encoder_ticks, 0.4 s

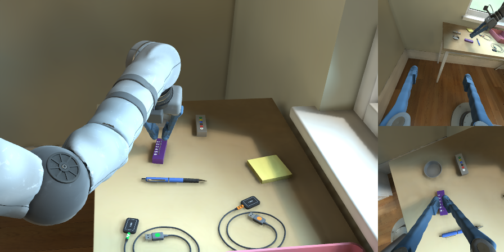R joints 56 27 -54 71 -143 82 -34, 711 -157 841, 34 30 -89, 67 -74 0, 8. L joints -9 44 15 121 -125 75 -48, 498 326 926, 63 -54 -56, -63 -77 4, 124. Camera 143 -815 1432, 59 59 -55, 73 -68 5
2689,2358,1436,2853,419,2987,1657,8,1947,2548,2222,3421,626,2900,1502,124

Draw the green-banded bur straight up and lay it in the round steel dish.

2673,2350,1436,2833,421,2960,1653,9,1947,2548,2221,3421,626,2900,1502,124
